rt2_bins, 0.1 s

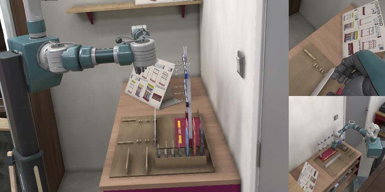R 510 -80 359, -9 -15 -98, 49 85 -17, 25, tips 15 27 125, 21 66 125, 4 67 125, -12 67 122, -27 69 109. Base. Camera -526 -1498 903, 56 75 -36, 78 -62 -8

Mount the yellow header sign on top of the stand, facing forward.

0 127 129 121 128 128 143 190 128 128 128 128 128 128 128 128 128 128 128 128 128 128 128 128 128 128
